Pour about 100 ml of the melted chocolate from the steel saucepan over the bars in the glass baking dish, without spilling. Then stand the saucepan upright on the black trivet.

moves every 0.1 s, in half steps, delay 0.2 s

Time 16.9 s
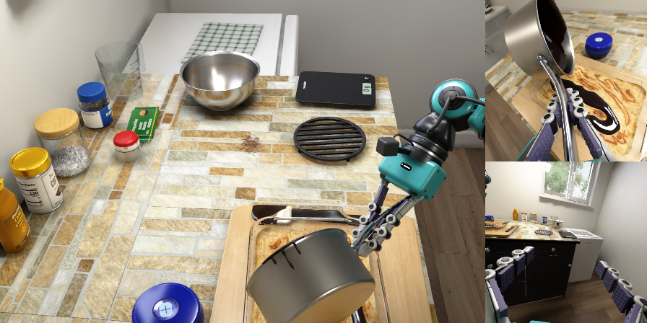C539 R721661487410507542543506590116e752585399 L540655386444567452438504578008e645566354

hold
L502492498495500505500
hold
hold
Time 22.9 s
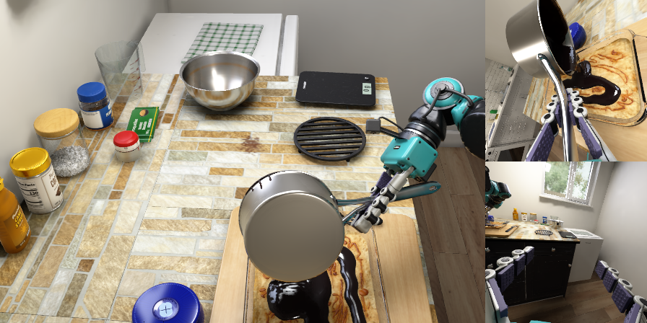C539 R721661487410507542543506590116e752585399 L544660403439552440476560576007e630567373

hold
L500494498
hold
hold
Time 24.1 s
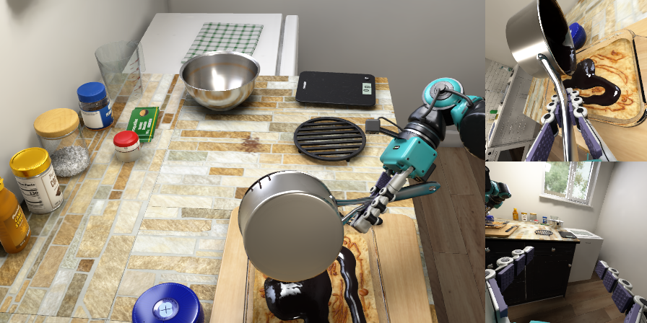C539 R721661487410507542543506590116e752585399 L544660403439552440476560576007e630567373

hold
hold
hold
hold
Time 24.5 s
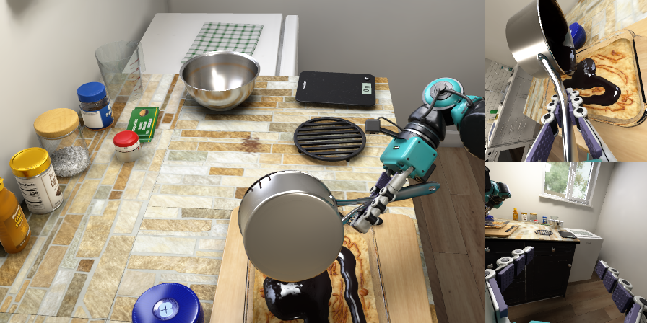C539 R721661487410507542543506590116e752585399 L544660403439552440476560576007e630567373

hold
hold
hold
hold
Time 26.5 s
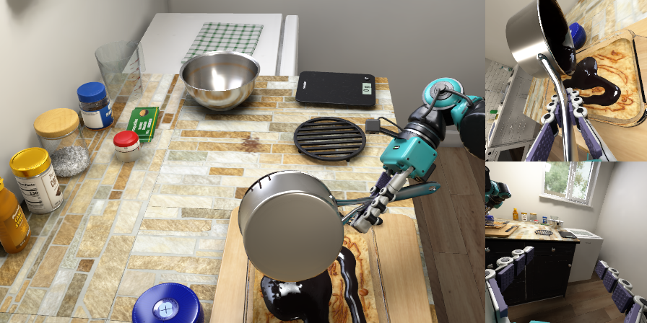C539 R721661487410507542543506590116e752585399 L544660403439552440476560576007e630567373

L503494507495502505500
L505494509493504505500
L502494510493504503500
L502496510493504503500
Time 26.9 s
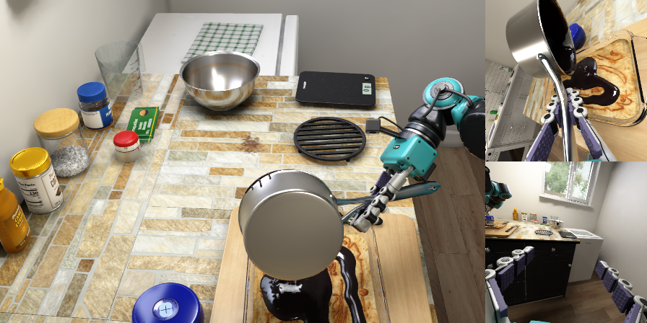C539 R721661487410507542543506590116e752585399 L544660404439552440476560576007e630568374

L502496512493502503500
L504496511493502505500
L504494513493502505500
L504494511493504505500
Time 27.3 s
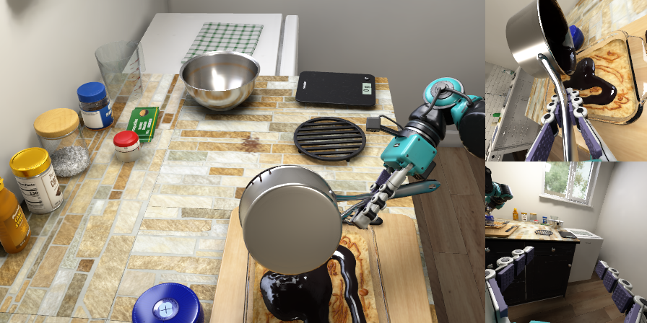C539 R721661487410507542543506590116e752585399 L544660406438550440478562575007e629568376

L504494511493504503500
L504496511
L504496513493502503500
L502496512493502505500
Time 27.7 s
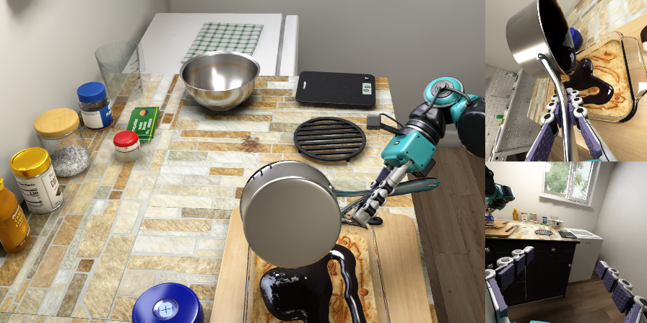C539 R721661487410507542543506590116e752585399 L545660408437548440479565573007e628569378

L502496512493502505500
L504496513493502505500
L504494513493502505500
L502494510
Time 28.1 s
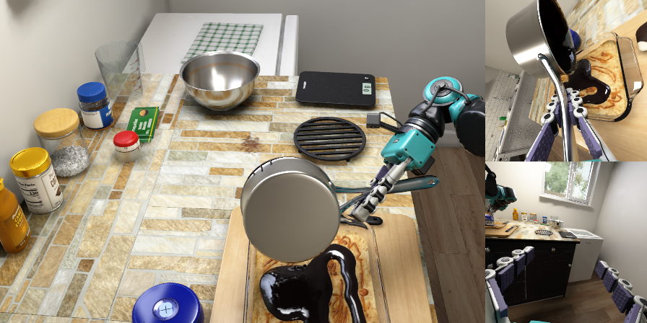C539 R721661487410507542543506590116e752585399 L545661410436547439480566572007e627569380

L503494507
L502494502
hold
hold
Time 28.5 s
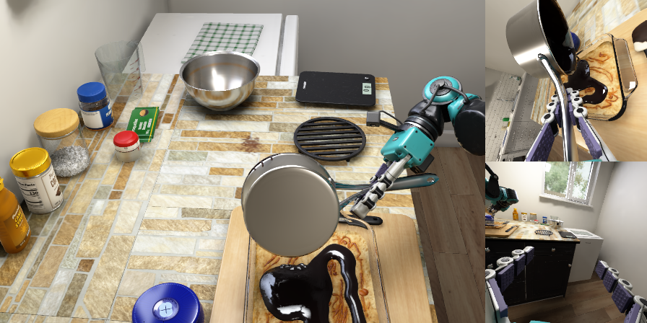C539 R721661487410507542543506590116e752585399 L545661412435545439481568570007e627570383

hold
hold
hold
hold
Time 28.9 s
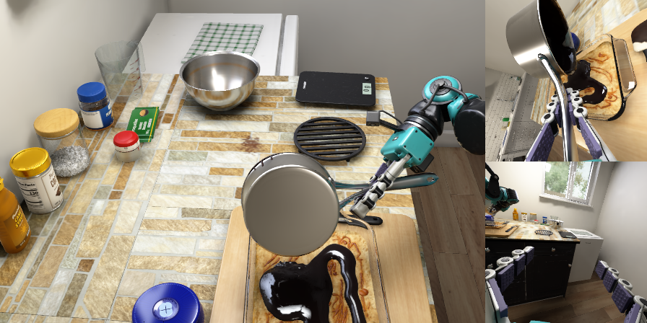C539 R721661487410507542543506590116e752585399 L545661413435545439481568570007e627570383

hold
hold
hold
hold
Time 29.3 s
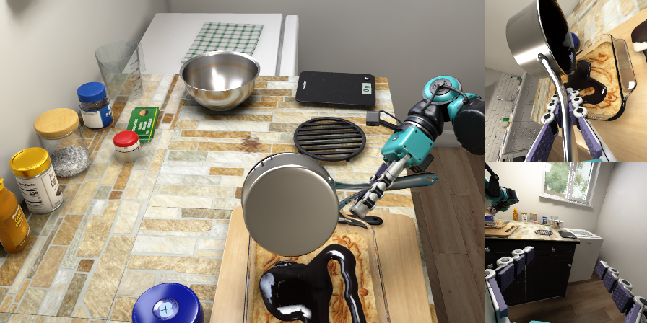C539 R721661487410507542543506590116e752585399 L545661413435545439481568571007e627570383

hold
hold
hold
hold
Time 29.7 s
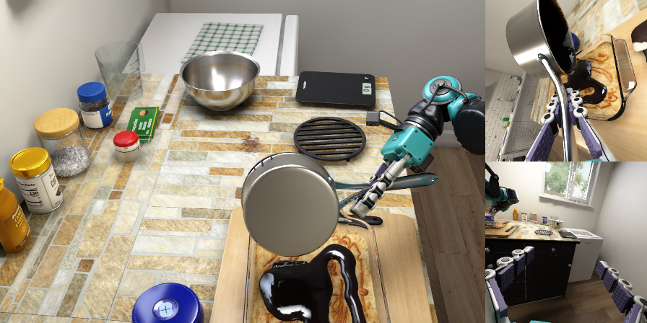C539 R721661487410507542543506590116e752585399 L545661413435545439481568571007e627570383

hold
hold
hold
hold
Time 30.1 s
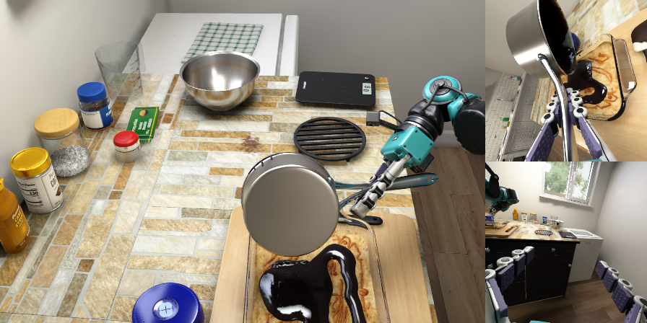C539 R721661487410507542543506590116e752585399 L545661413435545439481568571007e627570383

hold
hold
hold
hold
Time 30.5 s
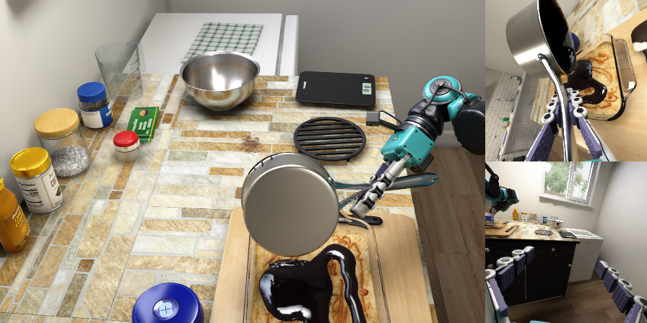C539 R721661487410507542543506590116e752585399 L545661413435545439481568570007e627570383

hold
hold
hold
hold
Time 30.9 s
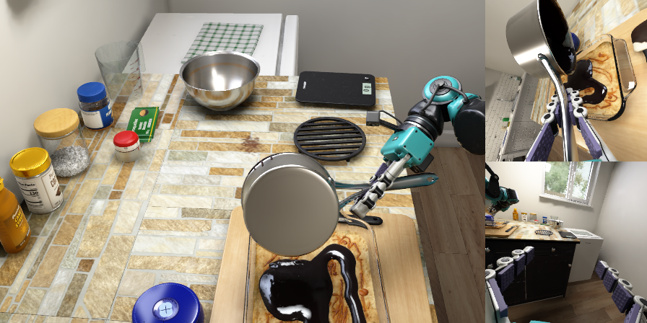C539 R721661487410507542543506590116e752585399 L545661413435545439481568570007e627570383

L502494498495500505500
L502494498493500505500
L502496498489500504500
L502498498487500504500
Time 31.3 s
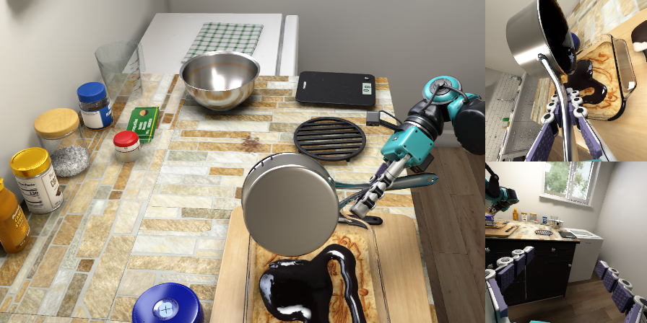C539 R721661487410507542543506590116e752585399 L545661413435545439481569570007e627570383

L503498496487502506500
L503498496487502506500
L503498496487502506500
L503496496487500504500
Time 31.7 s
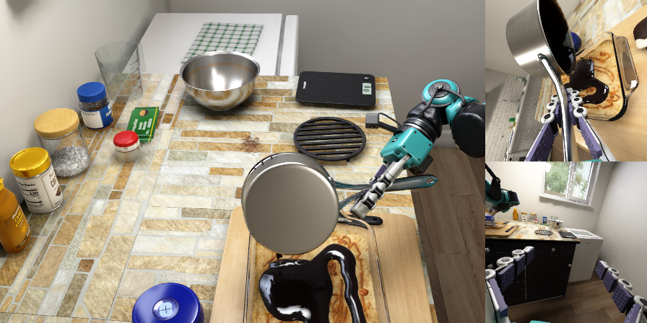C539 R721661487410507542543506590116e752585399 L545661413435541436481572566007e625571386

L503496496489500504500
L503496496491500505500
L503496496493500505500
L503496496493502505500
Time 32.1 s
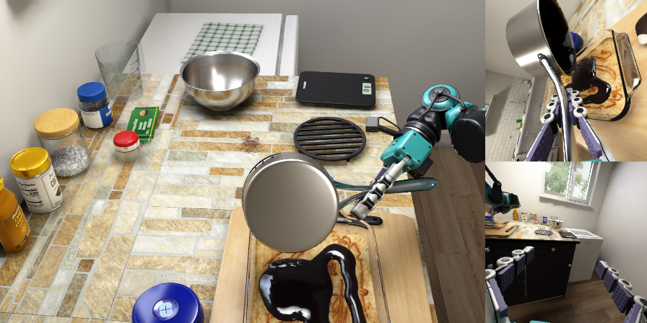C539 R721661487410507542543506590116e752585399 L545662412434537434481577562007e624573389

L501496496
L501496496493502505500
hold
L503496496493500505500
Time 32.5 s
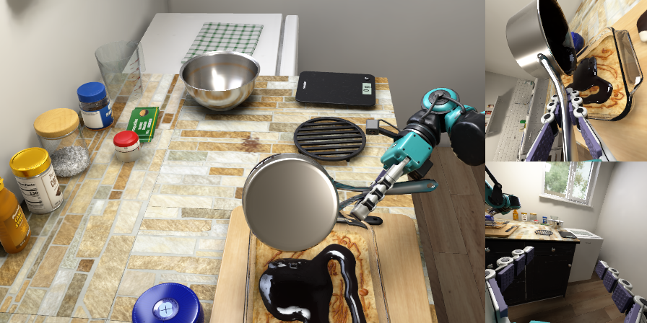C539 R721661487410507542543506590116e752585399 L545662412434534434482578559007e623573390

L503496496
L503496496495502505500
hold
L503492496501500504500
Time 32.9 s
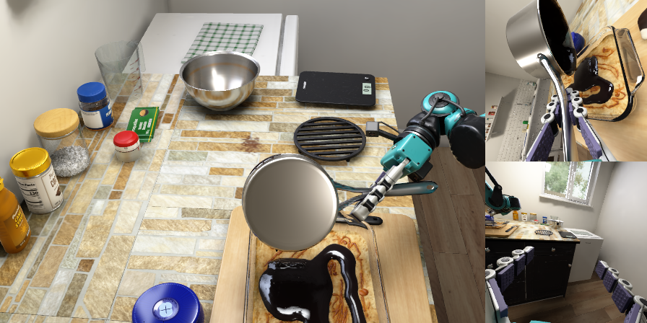C539 R721661487410507542543506590116e752585399 L545663412433532433481580557007e623574391

L501490494506498503500
L501488494512496504500
L501488494514496504500
L501488494515496506500
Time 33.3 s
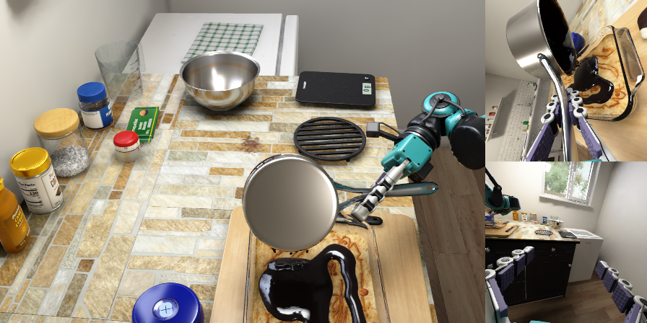C539 R721661487410507542543506590116e752585399 L545662412433533433482580557007e623574391

L501488496515496506500
L499488496519494507500
L498486498521490505500
L498486498525488506500
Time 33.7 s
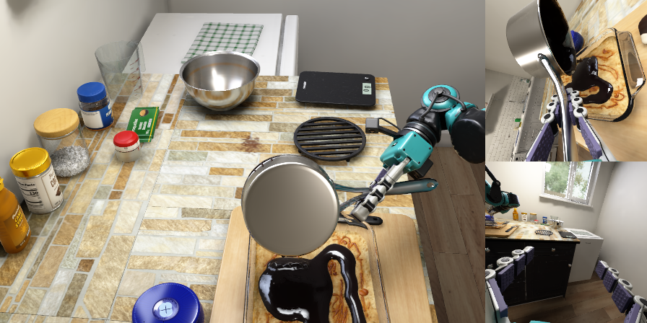C539 R721661487410507542543506590116e752585399 L545662411435538434481575563007e624572387

L498486498527486506500
L498486498527486508500
L498486498527486508500
L498484498527486510500
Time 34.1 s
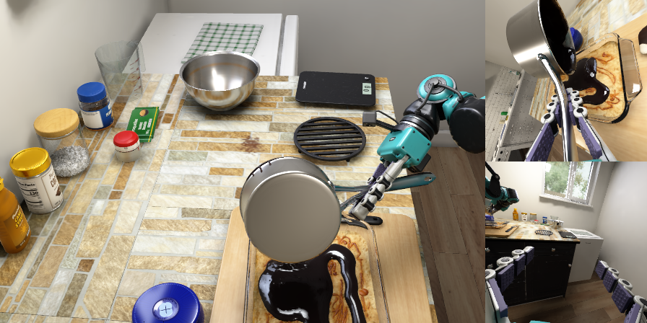C539 R721661487410507542543506590116e752585399 L544660411439548437476564572007e626570382

L498484498527486510500
L498484498527486512500
L500486498524486516500
L500486498524486518500
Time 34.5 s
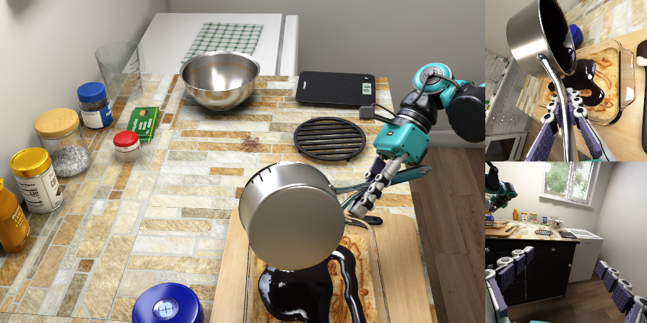C539 R721661487410507542543506590116e752585399 L544659411443557440468551580007e629568377

L500484498523484520500
L500484500523484520500
L500486498523484520500
L500486500521484519500
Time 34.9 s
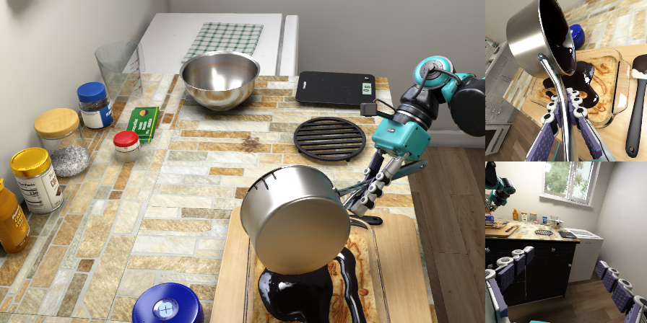C539 R721661487410507542543506590116e752585399 L543658411444562445458536583007e631567373

L500486498522486517500
L500486498520486517500
L498486498518488517500
L500488498512490514500
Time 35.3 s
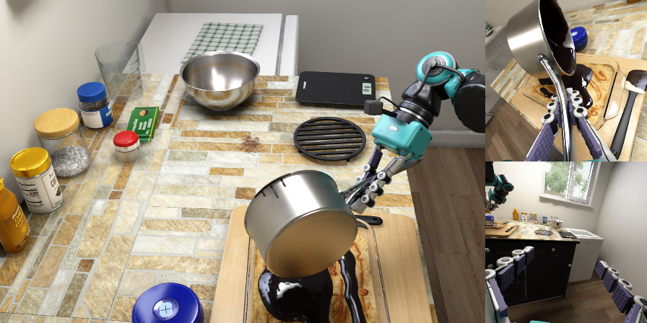C539 R721661487410507542543506590116e752585399 L543657411444565448448522583007e633567370

L500490498507494509500
hold
hold
hold
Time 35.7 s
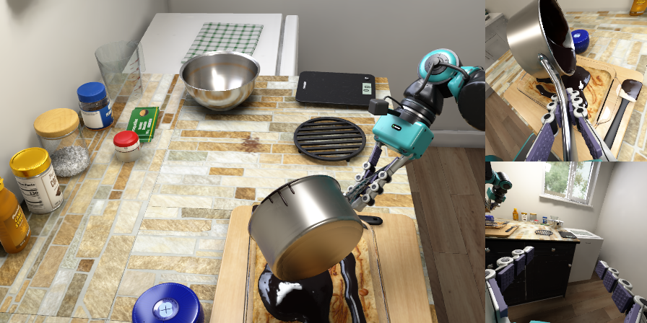C539 R721661487410507542543506590116e752585399 L543655411443566452441508581007e634566367

hold
hold
hold
hold
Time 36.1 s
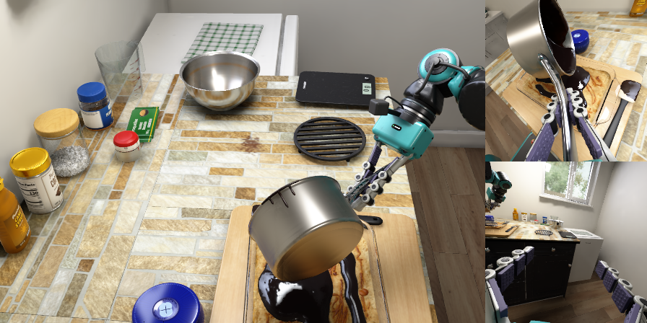C539 R721661487410507542543506590116e752585399 L543655411443567452441507580007e634566367

hold
L502492498497498504500
L502490500499498504500
L506486503508498503500
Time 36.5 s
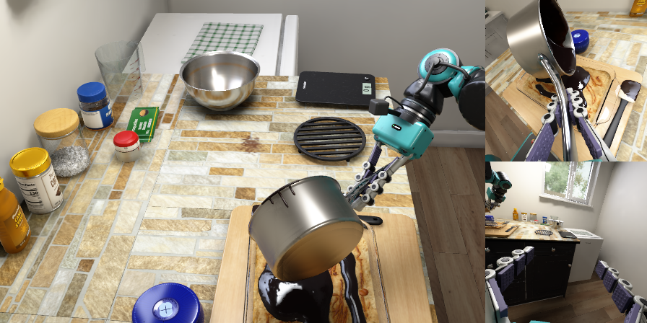C539 R721661487410507542543506590116e752585399 L543655411443567452441507580007e634566367

L507480509518498505500
L510472514527496506500
L513466520535494507500
L516466531539494512500
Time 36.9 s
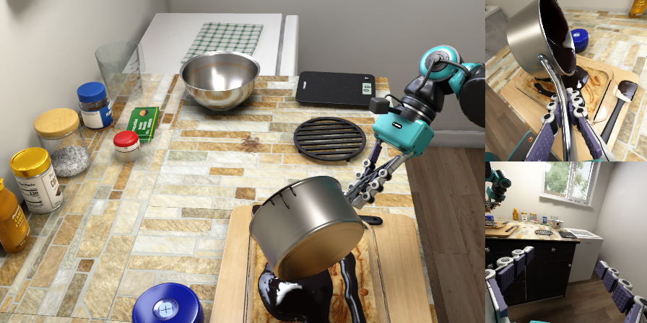C539 R721661487410507542543506590116e752585399 L543654412444569455440503580007e636566365

L516468539540494516500
L519472549539492522500
L520476558539490524500
L522480568539490526500
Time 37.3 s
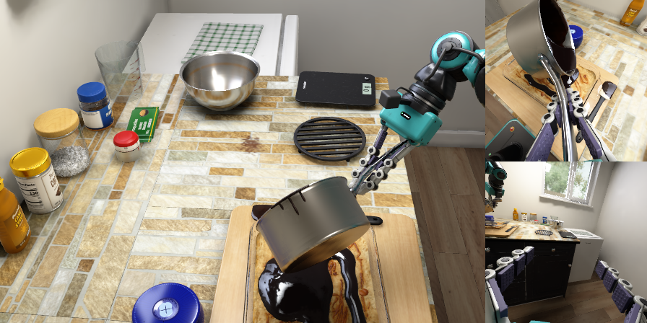C539 R721661487410507542543506590116e752585399 L545650417442576470438483576007e642565358

L523484578539490526500
L524488586538490528500
L526492595536490528500
L527496603536492528500
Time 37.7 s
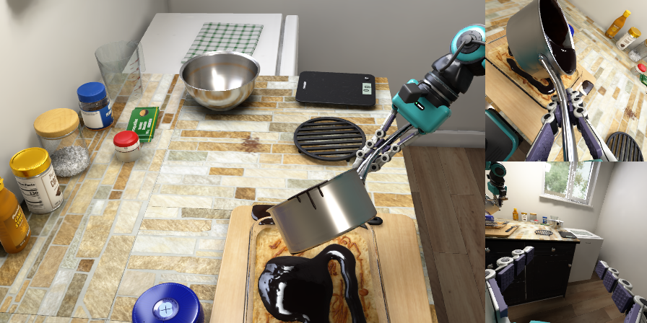C539 R721661487410507542543506590116e752585399 L548648428434574483437458566007e644566354

L528498609536492528500
L527502617536492530500
L526504623536492530500
L527508629536494530500
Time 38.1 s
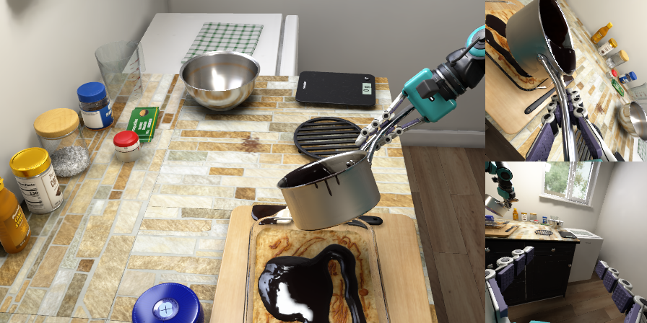C539 R721661487410507542543506590116e752585399 L552648444425566495441437550007e641565359

L529510634536496530500
L529514634534498529500
L528516636532498529500
L528516636528500526500
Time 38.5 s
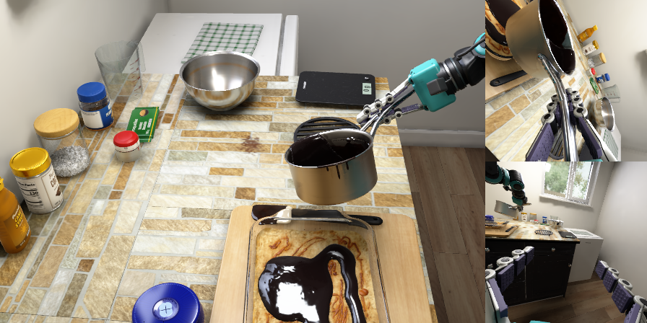C539 R721661487410507542543506590116e752585399 L556649465415553504451419532007e636567374

L528514636525500522500
L526514635519502519500
L524512635514502514500
L522516635508502511500
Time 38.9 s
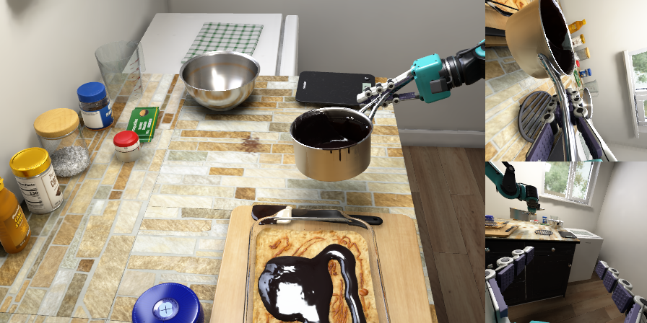C539 R721661487410507543543506590116e752585399 L560653488409539512463409515007e634574394

L523520633505500509500
L523526631
L522532625
L520540608499502504500
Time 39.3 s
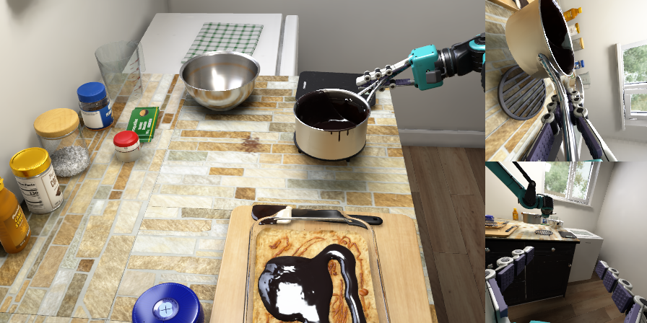C539 R721661487410507543543506590116e752585399 L564656510407533514468406508007e634584412

L515546587
L512548558
L507542533
L504528515
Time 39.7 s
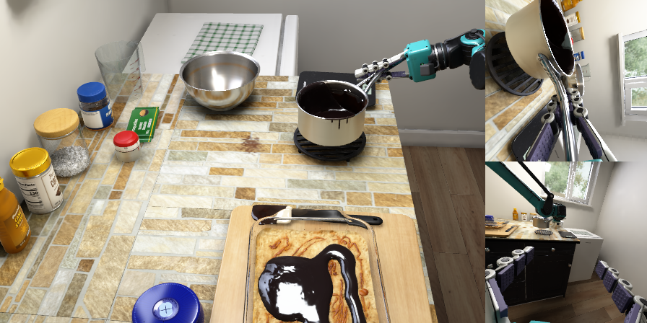C539 R721661487410507542543506590116e752585399 L567663529406532514469405507007e635598426

L503514505
hold
hold
L501494496
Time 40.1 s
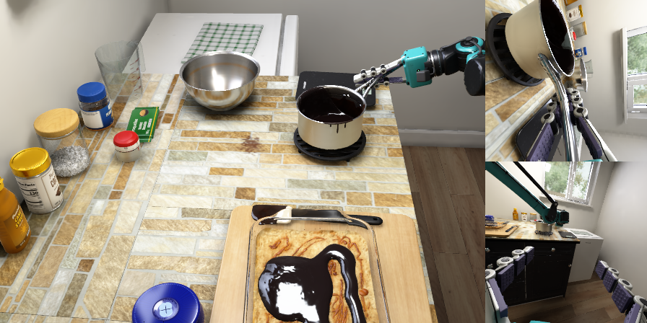C539 R721661487410507542543506590116e752585399 L567670534406532515469405507007e635604431

hold
hold
hold
hold
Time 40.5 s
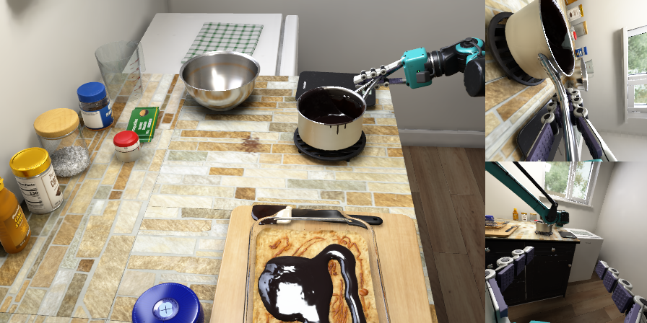C539 R721661487410507542543506590116e752585399 L567671534407532515469405507007e635604431

hold
hold
hold
hold
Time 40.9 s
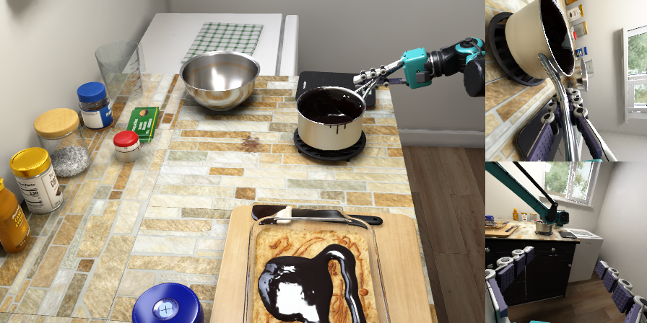C539 R721661487410507542543506590116e752585399 L567670534407532515469405507007e635604431

hold
L502494498
L504498499
L506504499498500502500
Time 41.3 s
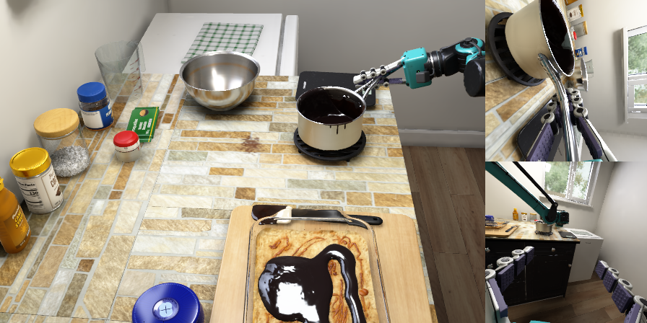C539 R721661487410507542543506590116e752585399 L567670534407532515469405507007e635604431

L506508499
L504508499
L502508498
L500508498
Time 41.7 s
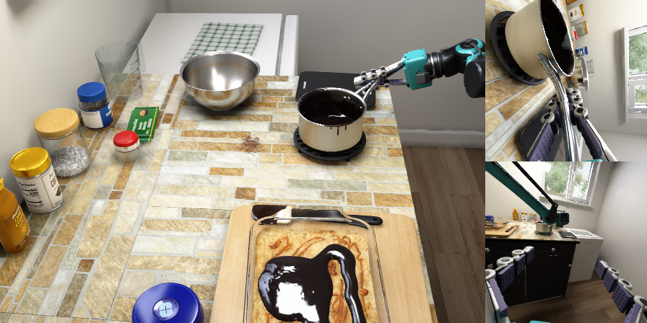C539 R721661487410507542543506590116e752585399 L568672534407533515468405507007e635605431

L500508498
L501508496
L503510496
L503512496
